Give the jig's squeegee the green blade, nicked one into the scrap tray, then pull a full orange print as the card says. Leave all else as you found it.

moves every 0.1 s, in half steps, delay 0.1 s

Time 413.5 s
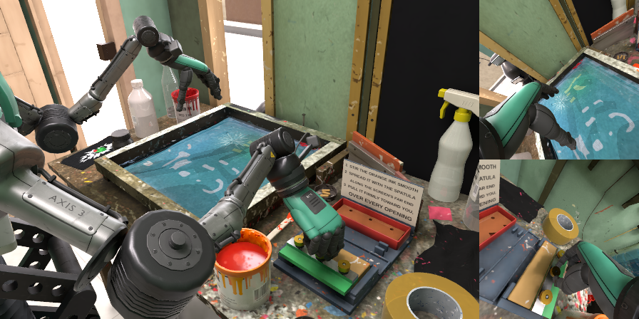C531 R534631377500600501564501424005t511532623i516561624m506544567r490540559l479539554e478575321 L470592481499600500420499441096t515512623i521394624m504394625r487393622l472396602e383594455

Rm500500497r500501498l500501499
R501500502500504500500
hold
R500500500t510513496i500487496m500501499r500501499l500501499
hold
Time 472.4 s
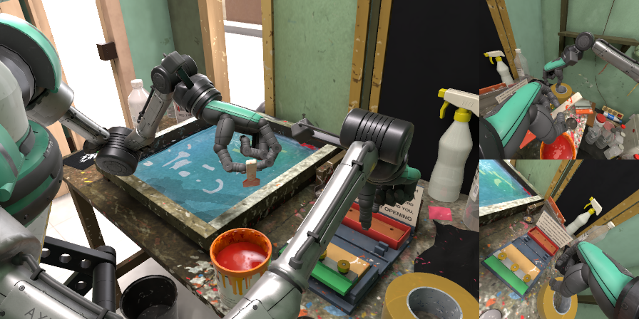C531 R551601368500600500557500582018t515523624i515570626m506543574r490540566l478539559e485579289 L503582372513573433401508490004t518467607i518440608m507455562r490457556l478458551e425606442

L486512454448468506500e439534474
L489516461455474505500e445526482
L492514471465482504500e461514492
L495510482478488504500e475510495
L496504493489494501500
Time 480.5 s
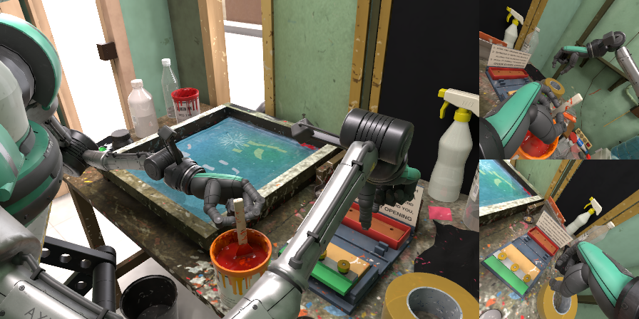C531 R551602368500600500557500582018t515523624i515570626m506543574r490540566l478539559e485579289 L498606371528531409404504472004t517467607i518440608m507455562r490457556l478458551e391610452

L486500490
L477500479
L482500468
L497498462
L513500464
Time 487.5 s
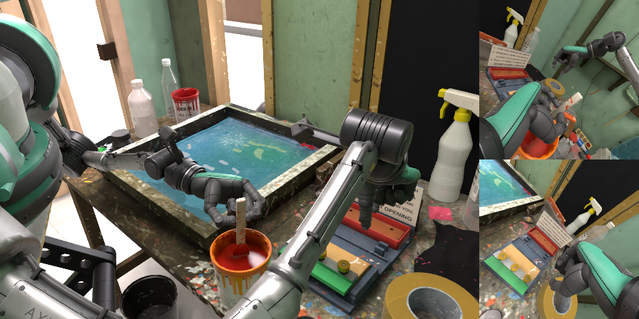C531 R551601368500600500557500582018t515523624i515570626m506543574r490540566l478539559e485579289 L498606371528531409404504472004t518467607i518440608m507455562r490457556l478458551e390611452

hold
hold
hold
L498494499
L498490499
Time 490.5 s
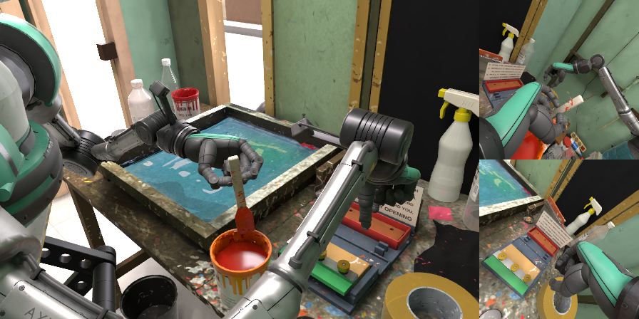C531 R551602368500600500557500582018t515523624i515570626m506543574r490540566l478539559e485579289 L498586371528531409404504472004t516467607i518440608m507455562r490457556l478458551e398610451

hold
hold
hold
hold
hold
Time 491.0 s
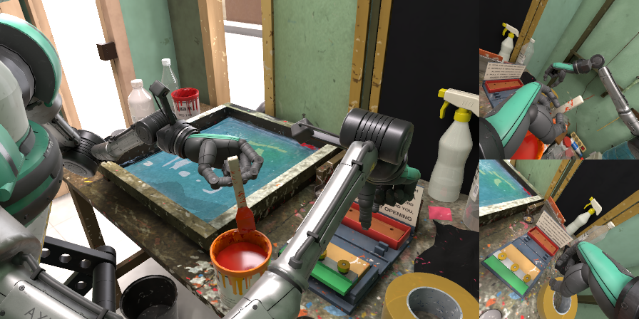C531 R551602368500600500557500582018t515523624i515570626m506543574r490540566l478539559e485579289 L498586371528531409404504472004t516467607i518440608m507455562r490457556l478458551e398610451

hold
hold
hold
hold
hold
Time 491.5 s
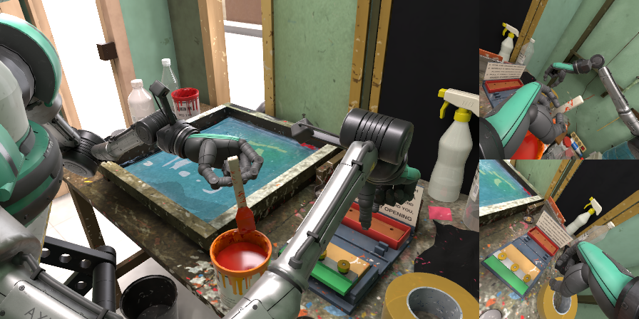C531 R551602368500600500557500582018t515523624i515570626m506543574r490540566l478539559e485579289 L498586371528531409404504472004t516467607i518440608m507455562r490457556l478458551e398610451

Lt503488494
hold
hold
hold
hold
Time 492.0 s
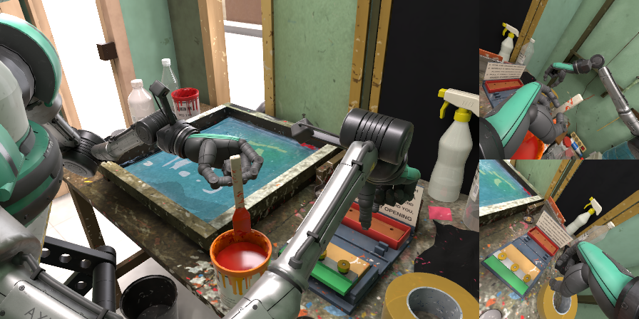C531 R551602368500600500557500582018t515523624i515570626m506543574r490540566l478539559e485579289 L498586371528531409404504472004t517467607i518440608m507455562r490457556l478458551e398610451

hold
hold
hold
hold
hold
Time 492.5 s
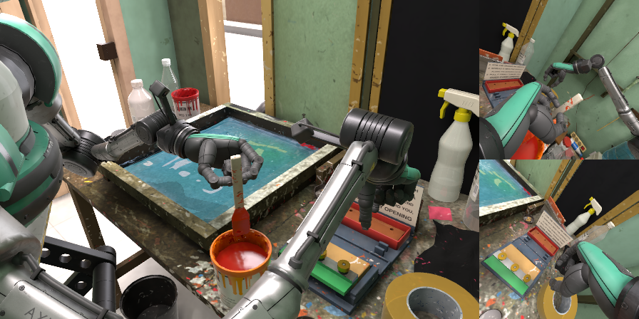C531 R551602368500600500557500582018t515523624i515570626m506543574r490540566l478539559e485579289 L498586371528531409404504472004t517467607i518440608m507455562r490457556l478458551e398610451

hold
hold
hold
hold
hold
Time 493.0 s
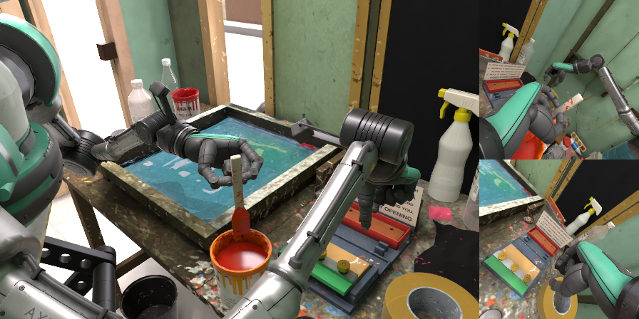C531 R551602368500600500557500582018t515523624i515570626m506543574r490540566l478539559e485579289 L498586371528531409404504472004t517467607i518440608m507455562r490457556l478458551e398610451

hold
hold
hold
hold
hold
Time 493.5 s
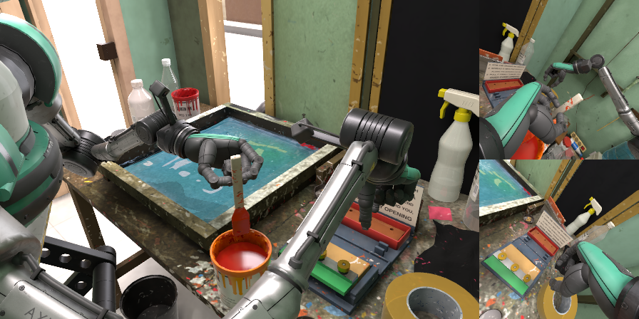C531 R551602368500600500557500582018t515523624i515570626m506543574r490540566l478539559e485579289 L498586371528531409404504472004t517467607i518440608m507455562r490457556l478458551e398610451

hold
hold
hold
hold
hold
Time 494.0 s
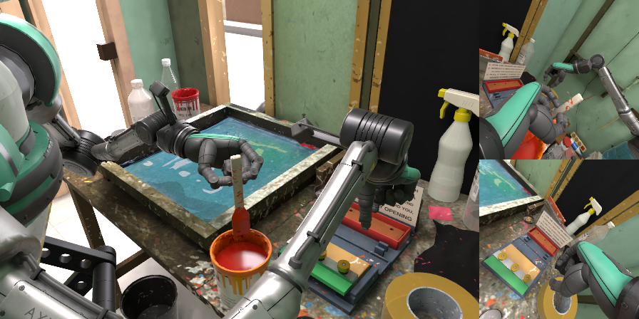C531 R551602368500600500557500582018t515523624i515570626m506543574r490540566l478539559e485579289 L498586371528531409404504472004t517467607i518440608m507455562r490457556l478458551e398610451

hold
hold
hold
hold
hold
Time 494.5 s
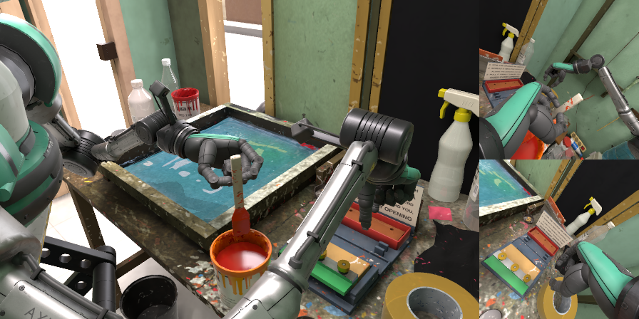C531 R551602368500600500557500582018t515523624i515570626m506543574r490540566l478539559e485579289 L498586371528531409404504472004t517467607i518440608m507455562r490457556l478458551e398610451

hold
hold
hold
hold
hold
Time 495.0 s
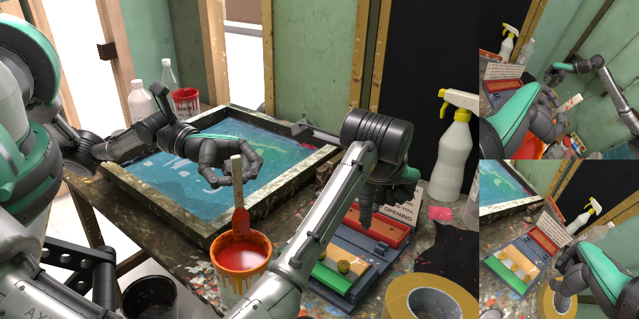C531 R551602368500600500557500582018t515523624i515570626m506543574r490540566l478539559e485579289 L498586371528531409404504472004t517467607i518440608m507455562r490457556l478458551e398610451

hold
hold
hold
hold
hold
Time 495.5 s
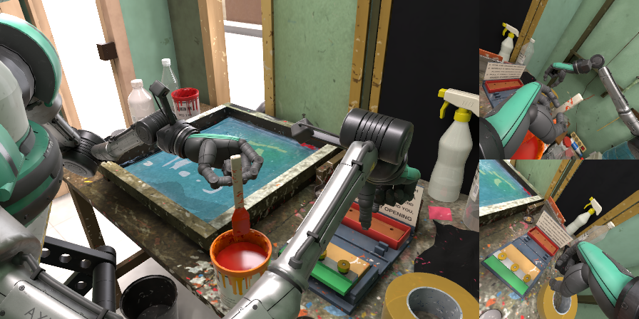C531 R551602368500600500557500582018t515523624i515570626m506543574r490540566l478539559e485579289 L498586371528531409404504472004t517467607i518440608m507455562r490457556l478458551e398610451

hold
hold
hold
hold
hold
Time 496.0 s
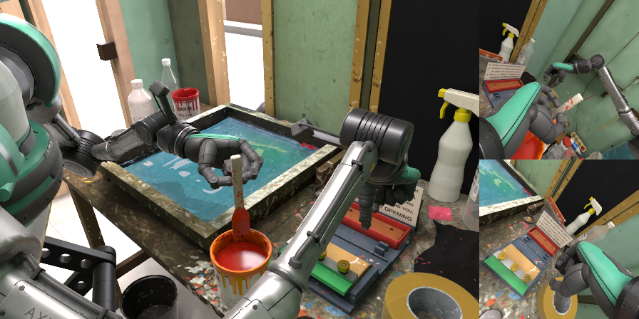C531 R551602368500600500557500582018t515523624i515570626m506543574r490540566l478539559e485579289 L498586371528531409404504472004t517467607i518440608m507455562r490457556l478458551e398610451

hold
hold
hold
hold
hold
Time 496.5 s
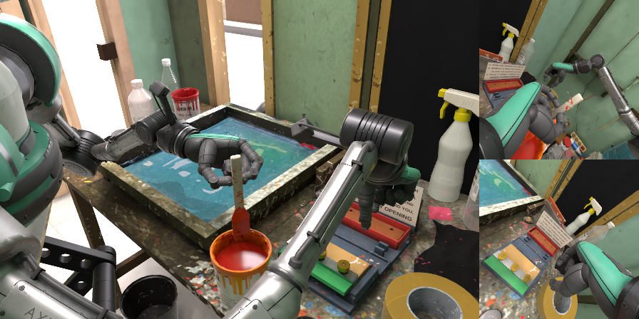C531 R551602368500600500557500582018t515523624i515570626m506543574r490540566l478539559e485579289 L498586371528531409404504472004t517467607i518440608m507455562r490457556l478458551e398610451

hold
hold
hold
L498494499
L500488500
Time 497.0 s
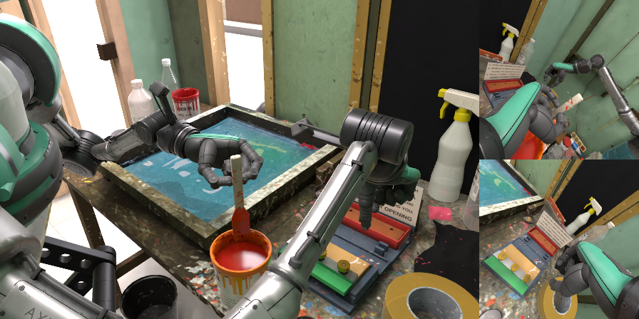C531 R551602368500600500557500582018t515523624i515570626m506543574r490540566l478539559e485579289 L498586371528531409404504472004t517467607i518440608m507455562r490457556l478458551e398610451

L502484507502500501500
L505486518504498501500
L510492538505496504500
L516496559509494505500
L522506580513490506500
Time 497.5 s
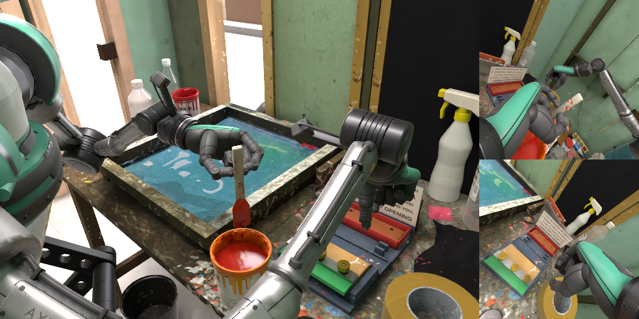C531 R551602368500600500557500582018t515523624i515570626m506543574r490540566l478539559e485579289 L499583375528533410404504471004t517467607i518440608m507455562r490457556l478458551e400609454

L525516593515488506500
L524520601515488506500
L524520603515488506500
L526520604515486506500
L524520603513486506500e483462543
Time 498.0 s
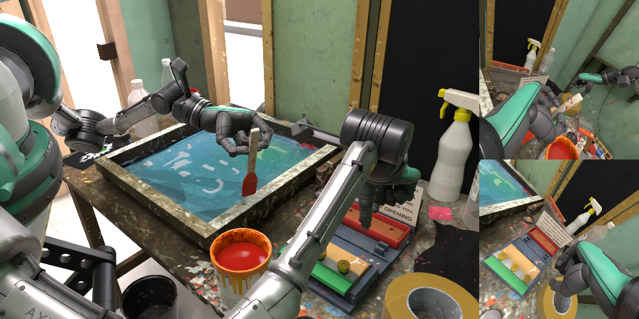C531 R551602368500600500557500582018t515523624i515570626m506543574r490540566l478539559e485579289 L505587399535546418407502462004t517467607i518440608m507455562r490457556l478458551e397601466

L524518603513486506500e484462539
L524516603513486506500e484464533
L521516604511486505500e486468527
L519516604511486505500e487472523
L519516604510484503500e490476520
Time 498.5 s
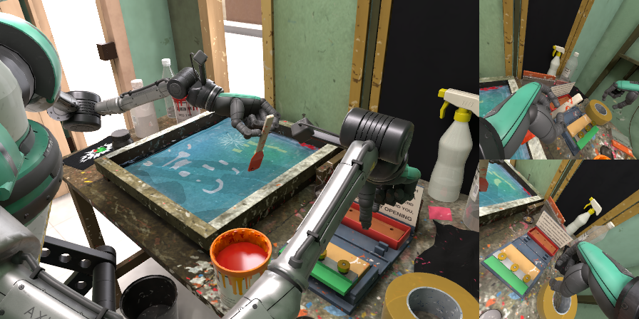C531 R551601368500600500557500582018t515523624i515570626m506543574r490540566l478539559e485579289 L512592427542556428413502451004t517467607i518440608m507455562r490457556l478458551e392591475

L521512604510484503500
L519514606509484505500
L519512606508484502500
L517514605508484502500
L517512605508484502500
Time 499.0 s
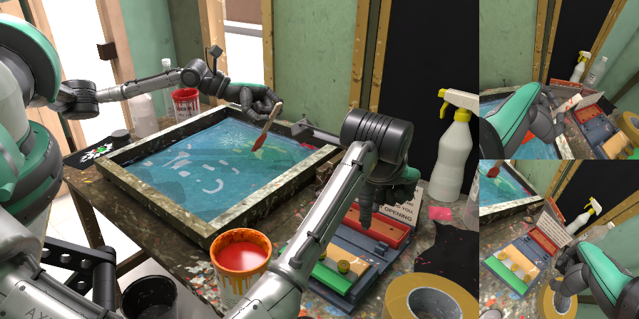C531 R551601368500600500557500582018t515523624i515570626m506543574r490540566l478539559e485579289 L517596456549563439420504440004t517467607i518440608m507455562r490457556l478458551e391585480

L515510605508484502500
L514510606506484502500
L514510606506482500500
L512512606506482500500
L511516595504484499500
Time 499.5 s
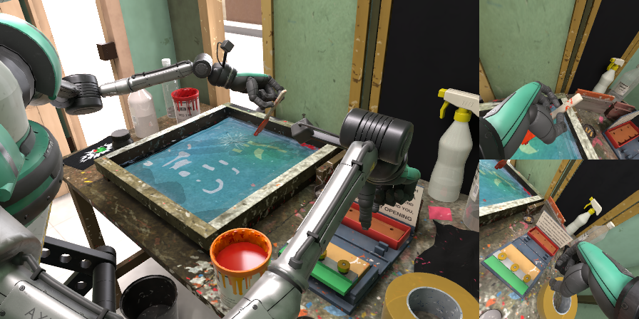C531 R551601368500600500557500582018t515523624i515570626m506543574r490540566l478539559e485579289 L521599484556567451430506429004t517467607i518440608m507455562r490457556l478458551e393583482

L509520584502486499500
L507524562502490499500
L504526543502492499500
L502524521
L500520508502498501500
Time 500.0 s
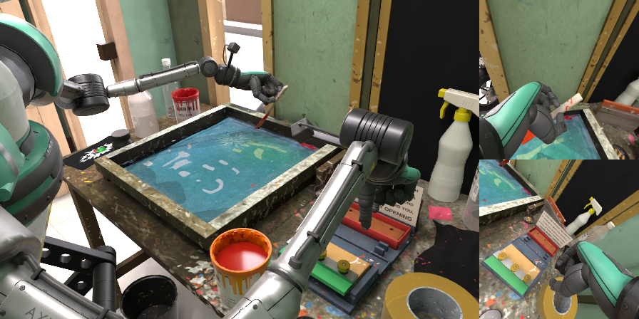C531 R551602368500600500557500582018t515523624i515570626m506543574r490540566l478539559e485579289 L523605504561567458437509423004t517467607i518440608m507455562r490457556l478458551e397583481

hold
hold
hold
hold
hold
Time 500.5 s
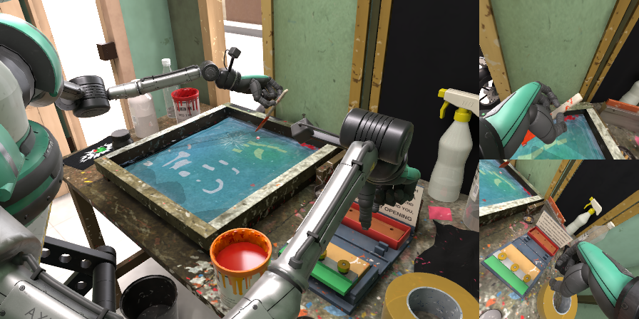C531 R551602368500600500557500582018t515523624i515570626m506543574r490540566l478539559e485579289 L523607505561568459438509422004t517467607i518440608m507455562r490457556l478458551e397584480

hold
hold
hold
hold
hold
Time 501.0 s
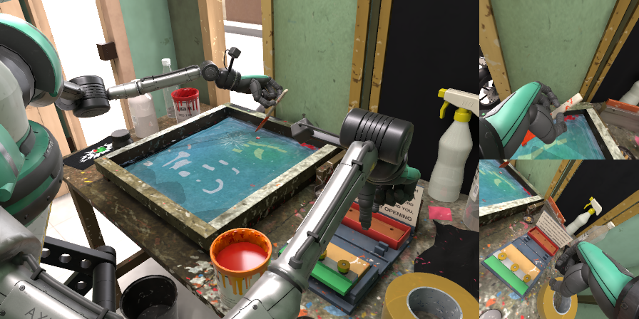C531 R551602368500600500557500582018t515523624i515570626m506543574r490540566l478539559e485579289 L523607505561568459438509422004t517467607i518440608m507455562r490457556l478458551e397584480

L500500500
hold
hold
L500514500501500502500
L499530502503500505500
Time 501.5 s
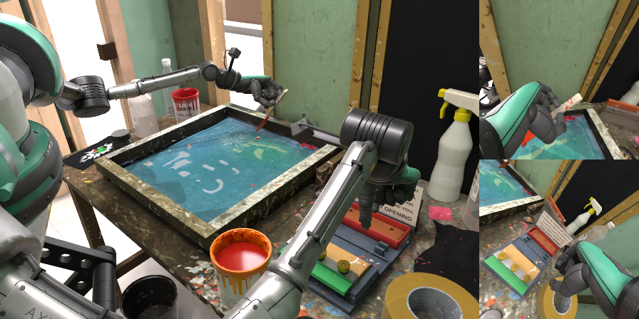C531 R551602368500600500557500582018t515523624i515570626m506543574r490540566l478539559e485579289 L523608505561568459438509422004t517467607i518440608m507455562r490457556l478458551e397584480

L499536502500500500500
L498530499495500494500e495506494
L498520499489500486500e493506496
L497510503488502484500e493508496
L486506513491502489500
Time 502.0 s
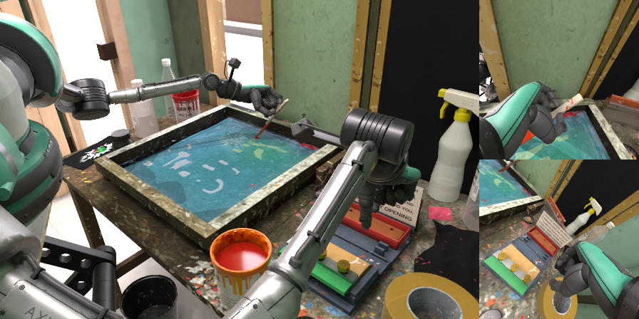C531 R551601368500600500557500582018t515523624i515570626m506543574r490540566l478539559e485579289 L523615505563565457438509422004t517467607i518440608m507455562r490457556l478458551e397586479

L476500526
L464496537499500498500
L456498541499500498500
L451498546497500497500
L448498549
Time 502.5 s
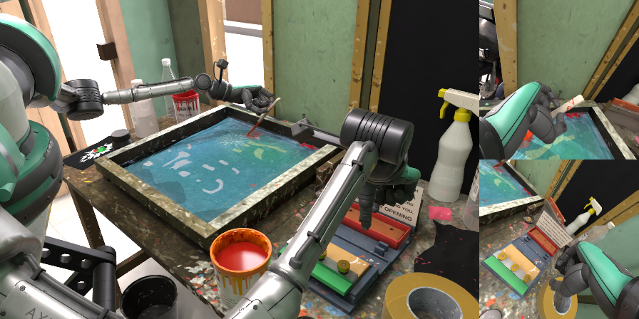C531 R551601368500600500557500582018t515523624i515570626m506543574r490540566l478539559e485579289 L516615512566559454438509422004t518467607i518440608m507455562r490457556l478458551e392586480

L447500551499500498500
L447498551499500498500
L450498548497500497500
L453500545
L461500539499502498500
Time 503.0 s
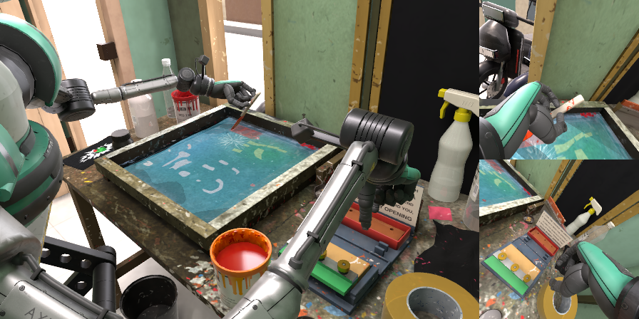C531 R551602368500600500557500582018t515523624i515570626m506543574r490540566l478539559e485579289 L503614525568557453438509422004t518467607i518440608m507455562r490457556l478458551e386586480

L473500527499502498500
L494500505497500497500
L518500482
L535498467499500498500
L544498459499500498500
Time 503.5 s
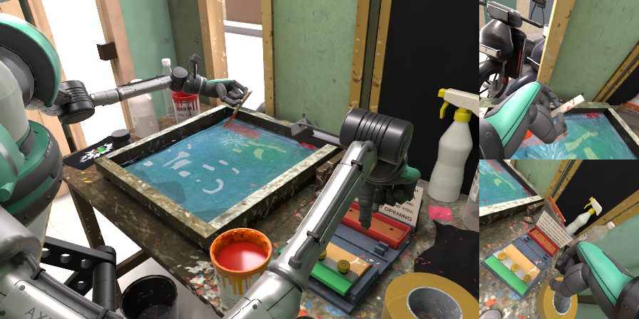C531 R551602368500600500557500582018t515523624i515570626m506543574r490540566l478539559e485579289 L499615529569554452438509422004t518467607i518440608m507455562r490457556l478458551e386587479

L548500452497500497500
L551502448
L553500447499500498500e520502497
L551500448499500498500e521502498
L548498452499500496500e524504497
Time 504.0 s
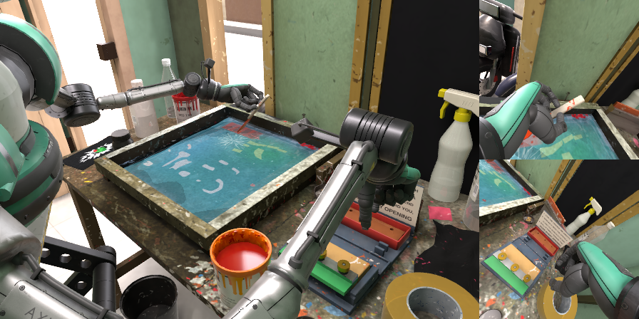C531 R551601368500600500557500582018t515523624i515570626m506543574r490540566l478539559e485579289 L511615517570552451438509422004t518467607i518440608m507455562r490457556l478458551e391588478

L545500455497500497500
L539500461497500497500
L529500471
L506500493499500498500
L480498517499500498500
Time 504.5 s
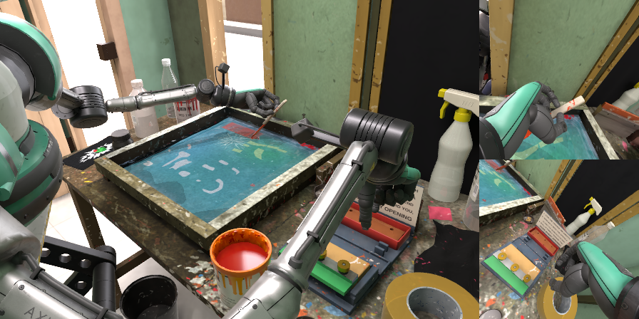C531 R551602368500600500557500582018t515523624i515570626m506543574r490540566l478539559e485579289 L522615506571550450438509422004t518467607i518440608m507455562r490457556l478458551e396590476

L463498535499500498500
L456498543499502498500t501487493
L450500548497502497500
L447500551497500497500
L447498551499500498500
